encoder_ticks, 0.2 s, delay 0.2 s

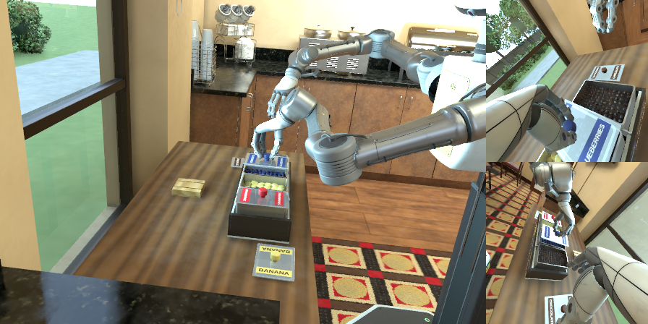R joints 64 91 -67 108 120 -49 -39, 581 -403 239, 0 0 -100, 49 87 0, 104, tips 8 -13 131, 24 113 135, 7 115 134, -11 115 130. L joints 65 22 -68 103 36 -76 61, 624 -114 166, 0 0 -100, -86 51 0, 18, tips 16 -33 134, 25 -66 135, 6 -67 135, -12 -61 131. Torso joints 722. Base. Camera 590 1233 660, 8 -93 -37, -99 -11 7
2773,3087,1282,3280,3410,1491,1603,104,8,-13,131,24,113,135,7,115,134,-11,115,130,2789,2295,1270,3214,2462,1179,2738,18,16,-33,134,25,-66,135,6,-67,135,-12,-61,131,722,0,0,2048

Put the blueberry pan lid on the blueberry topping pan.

2773,3087,1282,3280,3410,1491,1603,104,9,-13,132,24,115,134,7,115,134,-11,116,130,2785,2287,1247,3210,2423,1171,2745,3,15,-49,129,23,-55,132,6,-62,133,-12,-61,131,722,0,0,2048
